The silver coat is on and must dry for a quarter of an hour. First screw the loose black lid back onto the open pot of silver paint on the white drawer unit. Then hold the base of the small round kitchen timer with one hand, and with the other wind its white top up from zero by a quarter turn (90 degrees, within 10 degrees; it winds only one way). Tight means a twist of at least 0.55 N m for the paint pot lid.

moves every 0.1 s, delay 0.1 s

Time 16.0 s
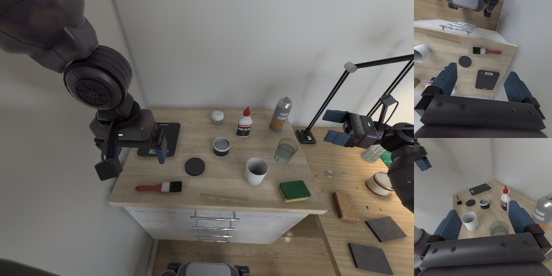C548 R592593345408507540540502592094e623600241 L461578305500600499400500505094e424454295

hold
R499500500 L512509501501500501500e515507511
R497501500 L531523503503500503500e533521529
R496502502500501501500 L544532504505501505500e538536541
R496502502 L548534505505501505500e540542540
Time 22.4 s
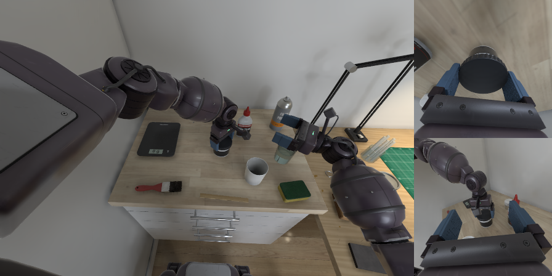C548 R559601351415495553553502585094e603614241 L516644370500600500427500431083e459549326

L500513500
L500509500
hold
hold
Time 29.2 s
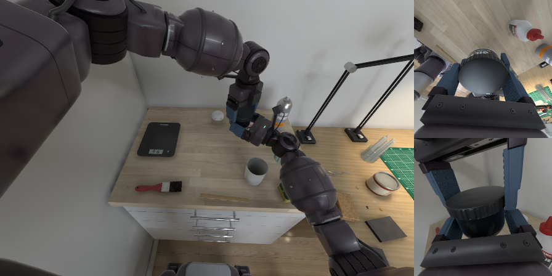C548 R526603364419486557558500582080e582620254 L529596362500600500582500557083e454520329

hold
R501500500500500500493
hold
hold
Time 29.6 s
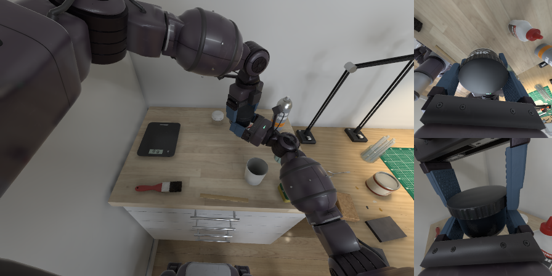C548 R526603364419486557558500582075e582620254 L529596362500600501582500557083e454520329

hold
L500500500499518500500
L500500500499536500500
L499500500500543501500e497503500
R500500500500500500500 L499500499500543501500
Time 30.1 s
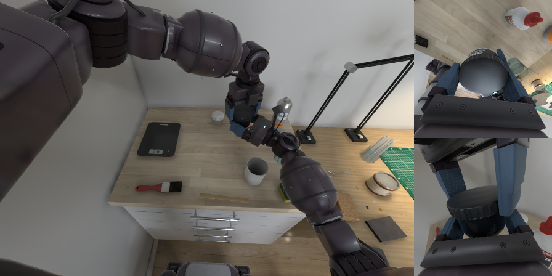C548 R526603364419486557558500582075e582620254 L529596362500600500596500527083e453522329

L500499499500544501500
R500500500 L500500500500542500500e500504501
L500500500499527500500
L500500499500512500500
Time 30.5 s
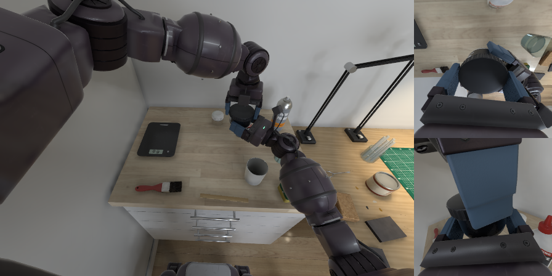C548 R526603365421486559560500580076e581620253 L529596362500600500595500470083e453523329

hold
hold
L500499500499515500500
L500499500499525501500
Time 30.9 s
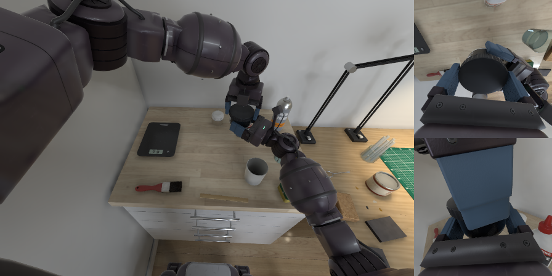C548 R526603364420486559559500580075e581620253 L529596362500600500593500464083e453523329

L500500499500520500500
L500500499500510500500
hold
hold
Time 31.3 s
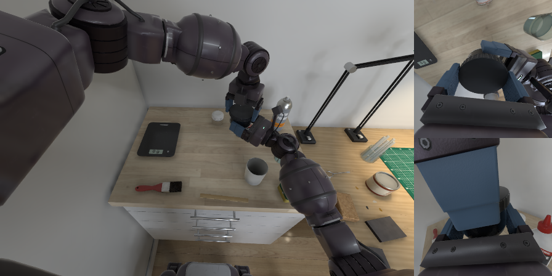C548 R526603365421486560561500579075e581620253 L529596362500600500585500447083e453525329

R500500499500496500519
hold
hold
hold
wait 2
